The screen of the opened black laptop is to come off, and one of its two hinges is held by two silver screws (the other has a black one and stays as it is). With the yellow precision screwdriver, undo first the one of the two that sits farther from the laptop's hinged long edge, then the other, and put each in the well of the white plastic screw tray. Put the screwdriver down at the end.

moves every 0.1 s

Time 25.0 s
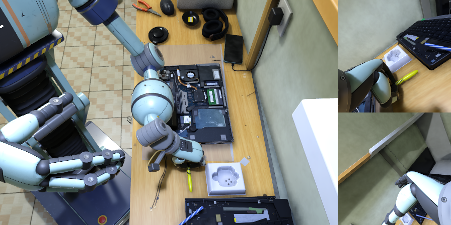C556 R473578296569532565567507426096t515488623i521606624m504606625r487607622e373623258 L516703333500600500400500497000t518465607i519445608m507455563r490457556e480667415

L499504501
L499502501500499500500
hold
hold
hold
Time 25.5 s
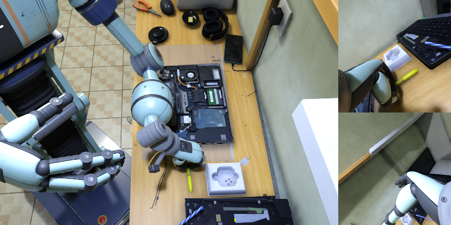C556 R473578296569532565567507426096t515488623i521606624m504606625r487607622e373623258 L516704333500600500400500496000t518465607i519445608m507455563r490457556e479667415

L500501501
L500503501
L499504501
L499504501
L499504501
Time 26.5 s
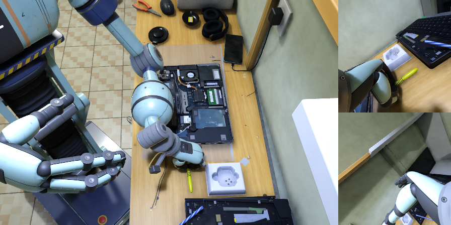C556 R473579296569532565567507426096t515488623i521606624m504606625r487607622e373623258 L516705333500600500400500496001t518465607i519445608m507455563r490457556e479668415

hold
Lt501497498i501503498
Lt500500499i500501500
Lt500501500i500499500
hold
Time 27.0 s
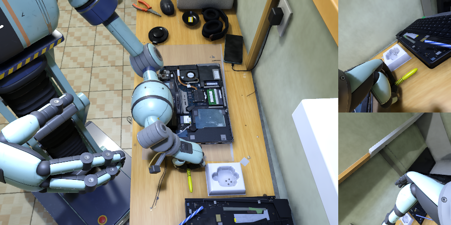C556 R473579296569532565567507426096t515488623i521606624m504606625r487607622e373623258 L516705333500600500400500496002t518466607i519444608m507455563r490457556e479668415

Lt500501500i500498500
Lt500502500i500498500
Lt500506501i499495500m500500501r500500501
Lt500504500i499494500m500501505r500502505
Lt500501500i499495500m500501506r500503506
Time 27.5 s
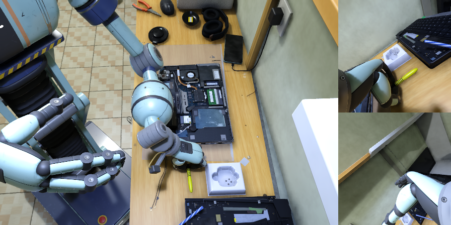C556 R473579296569532565567507426096t515488623i521606624m504606625r487607622e373623258 L516705333500600500400500496009t518471607i518438608m507455566r490458558e479668415

Lm500500506r500503507
L499499500m500500506r500501505
L500499497m500501505r500500504
L500498494m500500502
L500498494m500500502
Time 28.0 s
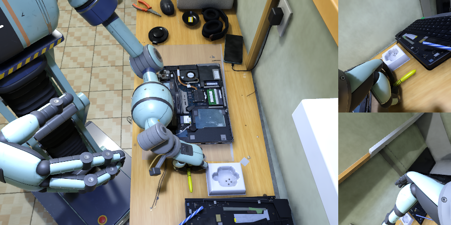C556 R473579296569532565567507426096t515488623i521606624m504606625r487607622e373623258 L516705331500600500400500496008t518470607i518437608m507456573r490460565e479667414

L500499495
L500499498
hold
hold
Lt499498500i500502500
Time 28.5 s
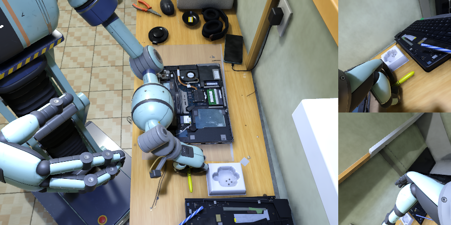C556 R473579296569532565567507426096t515488623i521606624m504606625r487607622e373623258 L517705330500600500400500496008t518470607i518437608m507456574r490460565e479667412

L498499501t500497499i501503499
L498500501t500499500i500501500
L498502501
L498504501
L499504501
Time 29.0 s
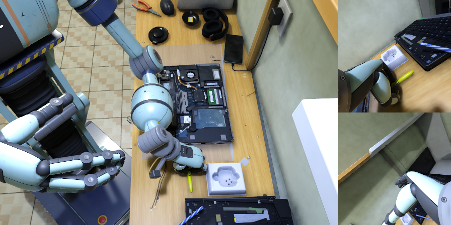C556 R473578296569532565567507426096t515488623i521606624m504606625r487607622e373623258 L516706330500600500400500496006t518468606i518438607m507456574r490460565e479667412

R499500501 L499499501
hold
hold
L499499501
hold
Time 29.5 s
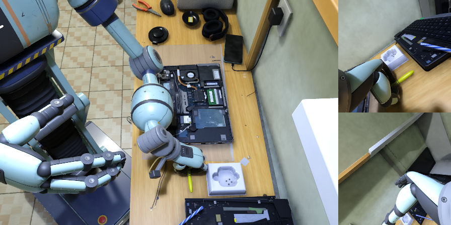C556 R473579296569532565567507426096t515488623i521606624m504606625r487607622e373623258 L516705330500600500400500496006t518468607i518438608m507456574r490460565e479667412

hold
Lt500499500i500502500
Lt500496500i501505500
hold
Lt500496500i501505500
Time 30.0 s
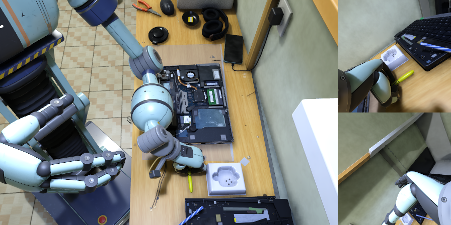C556 R473579296569532565567507426096t515488623i521606624m504606625r487607622e373623258 L516705330500600500400500496001t518465607i519442608m507456574r490460565e479667412

Lt500500499i500501500
L499500501t500500498i500502498m500501499
Lt500498498i500503498m500501497r500499498
L499500501r500500497
L499500501t500497499i500503499m500500497
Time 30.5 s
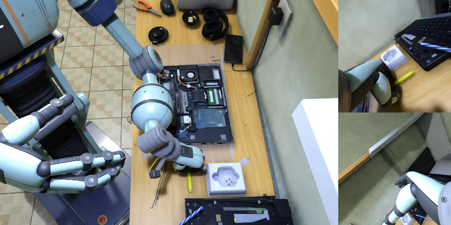C556 R473579296569532565567507426096t515488623i521606624m504606625r487607622e373623258 L516706330500600500400500496001t518466606i519443607m507457572r490459564e479667412

L499501501t500497499m500500497r500500497
Lm500500497r500500497
Lm500500497
Lr500499498
hold
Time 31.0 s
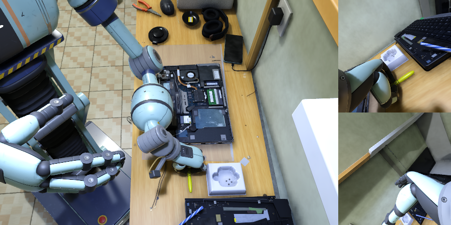C556 R473579296569532565567507426096t515488623i521606624m504606625r487607622e373623258 L516706330500600500400500496001t518466606i519443607m507457567r490459560e479668412

hold
hold
L499497501499500500500
L499495502498500500500m500499499
L499492502495500500500t501496499i501504499
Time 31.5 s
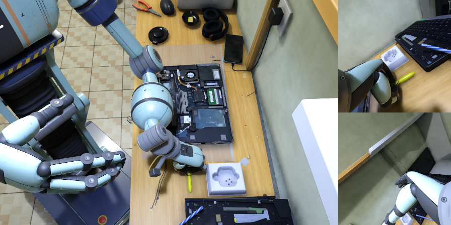C556 R473579296569532565567507426096t515488623i521606624m504606625r487607622e373623258 L516705330500600498400500496000t517465606i519443607m507456567r490459559e479668413

L498490503491501499500t501496498
L498489504486501499500t501495498i501505498m500500499r500499499
L499489505483500499500t500494498i501506497m500500498r500499498
L498489505482500499500
L498490506483500499500t500494497m500499498r500499498
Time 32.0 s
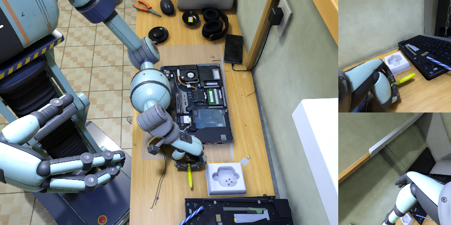C556 R473579296569532565567507426096t515488623i521606624m504606625r487607622e373623258 L516699331501595469400500496000t518464606i519444608m507456565r490458557e476670425

L499492506483500499500i501507496
L499492507483500499500m500500499
L499493509483500499500e495500522
L498493509482500499500
L498494510483500499500
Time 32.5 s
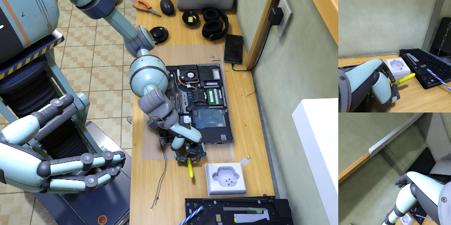C556 R473579296569532565567507426096t515488623i521606624m504606625r487607622e373623258 L516694334502580440400500496000t518464606i519444608m507455563r490457556e471671441

L499495510485500499500
L499497510489500500500
L498498510494500500500
L498497510500500500500
L498496510505500500500
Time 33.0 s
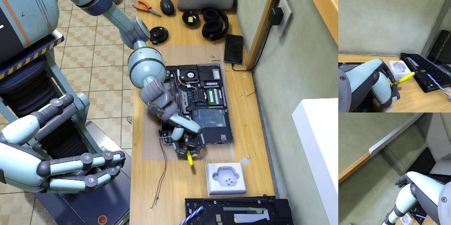C556 R473579296569532565567507426096t515488623i521606624m504606625r487607622e373623258 L516692339503573432400500496000t518464606i519444608m507455563r490457556e467670451

L499494510510500500500
L499493510512500500500
L498495509510500501500
L498497507506500501500
L499499505503500500500
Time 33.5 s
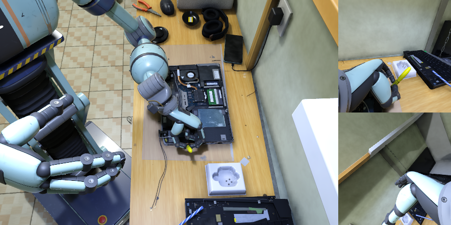C556 R473579296569532565567507426096t515488623i521606624m504606625r487607622e373623258 L516690342502582444400500496001t519465606i519444608m507455563r490457556e472668450

hold
hold
hold
L499500503502500500500
L499499505504500500500
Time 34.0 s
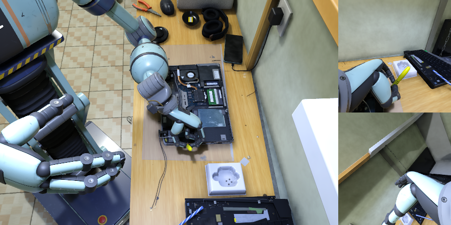C556 R473579296569532565567507426096t515488623i521606624m504606625r487607622e373623258 L515689343502584446400500497001t519465606i519444608m507455563r490457556e472668450

L499497508507500501500
L499496511510500501500e515495488
L499496512513500501500e517494484
L499497511516500501500e517495479
L499498510517500501500e516496476
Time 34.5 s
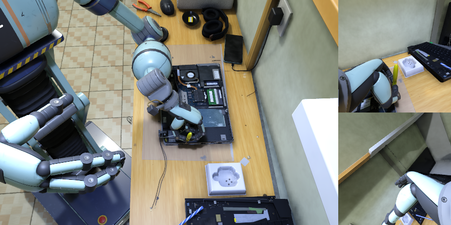C556 R473579296569532565567507426096t515488623i521606624m504606625r487607622e373623258 L515688349501594466400500496001t519466606i519444608m507455563r490457556e478665446

L499498508516500500500e515497474
L499498506516500500500e514497472
L499498505516500501500e514497471
L499498505515500501500
L499499504513500500500
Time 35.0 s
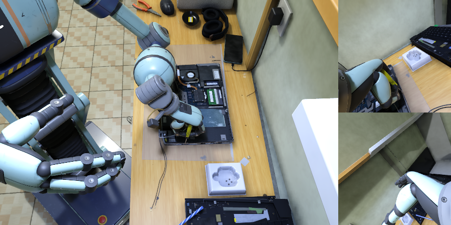C556 R473579296569532565567507426096t515488623i521606624m504606625r487607622e373623258 L515688353500600495400500496000t518465606i519444608m507455563r490457556e484663436

L499498503508500500500
hold
L499499502501500500500
hold
Lt499495498m500499499r500500499
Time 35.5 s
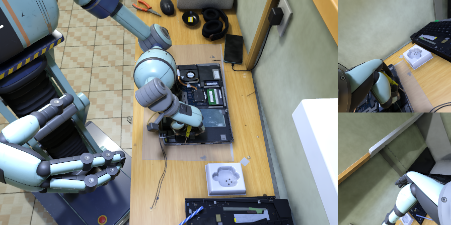C556 R473579296569532565567507426096t515488623i521606624m504606625r487607622e373623258 L515687353500600500400500496000t518465606i519444608m507455563r490457556e486663433

Lt499496499i501505497
hold
Lt500496499
L499499501t500495498i501506496m500501501r500500501
L499497500t501492497i502509495
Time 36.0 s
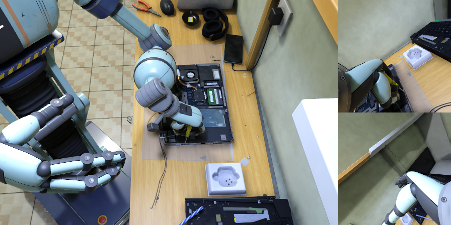C556 R473579296569532565567507426096t515488623i521606624m504606625r487607622e373623258 L515687353500600500400500496001t517465606i519444608m507455563r490457556e486663433

L499495499t501491496
L498490499500503500500i502509494
L497487500500507500500m500499499r500500499
L493488503500510500500
L488491506500513500500
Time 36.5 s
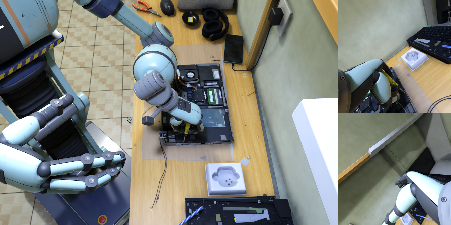C556 R473579296569532565567507426096t515488623i521606624m504606625r487607622e373623258 L513682353500600500400500508001t518465606i519444608m507455563r490457556e487661434

L484495507500515500500i502510494
L483497507500515500500
L485500506500512500500
L490503504500508500500t501490496
L494504502500504500500
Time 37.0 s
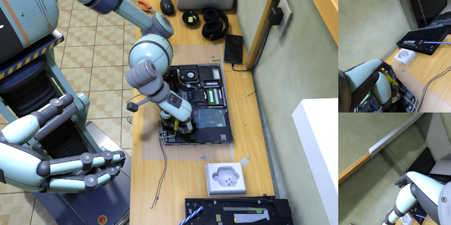C556 R473579296569532565567507426096t515488623i521606624m504606625r487607622e373623258 L507682356500600500405500530001t518465607i522445608m507454563r490457555e487659443

L498503501t501490495
Lt501489495i498510493
hold
Li500511493
hold
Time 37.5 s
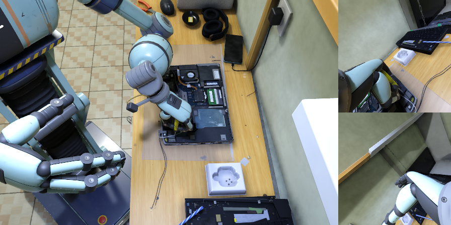C556 R473579296569532565567507426096t515488623i521606624m504606625r487607622e373623258 L507683356500600500405500530001t518465607i519444608m507455563r490457555e487659444

Lt502488494
L499500501
Li503512492
hold
hold
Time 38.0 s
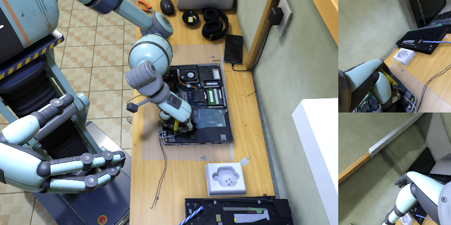C556 R473579296569532565567507426096t515488623i521606624m504606625r487607622e373623258 L507683356500600500405500530001t518465607i519444608m507455563r490457555e487659444

L498500501498501500500
L497500501496501499500e501498501
L496501501495500499500
L496502501494500499500
L497501500
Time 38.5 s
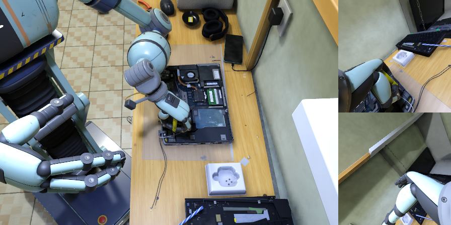C556 R473579296569532565567507426096t515488623i521606624m504606625r487607622e373623258 L506684355501600493405503531001t518465607i519444608m507455563r490457555e486659448

L498500500498501499500
hold
hold
hold
L499499502
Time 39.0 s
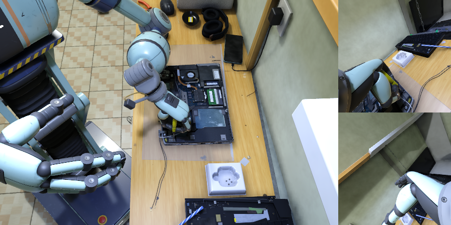C556 R473579296569532565567507426096t515488623i521606624m504606625r487607622e373623258 L505684355502600491405505531001t518465607i519444608m507455563r490457555e485659449

hold
hold
hold
L499500502
L500500503
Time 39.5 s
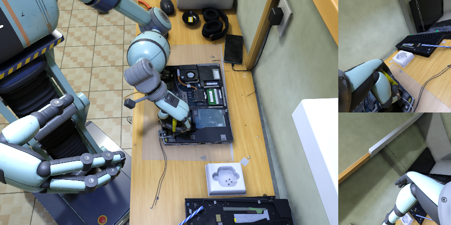C556 R473579296569532565567507426096t515488623i521606624m504606625r487607622e373623258 L506684356502600491405504531001t518465607i519444608m507455563r490457555e485658449

hold
hold
hold
hold
hold
